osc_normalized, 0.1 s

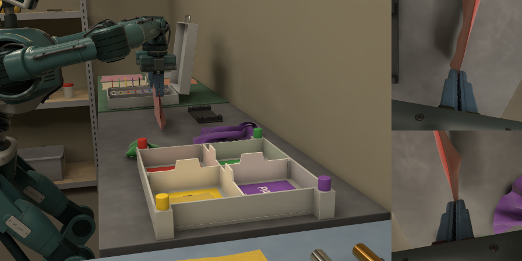R 471 -92 141, 0 2 -100, 100 0 0, 2. L 471 101 141, -1 0 -100, -100 0 1, 2. Base. Camera 307 -1583 401, 18 95 -25, 98 -19 -4

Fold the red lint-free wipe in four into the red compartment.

[0.000, 0.000, 0.000, 0.000, 0.000, 0.000, 0.95, 0.000, 0.000, 0.000, 0.000, 0.000, 0.000, 1.00, 0.000, -0.089, 0.000]
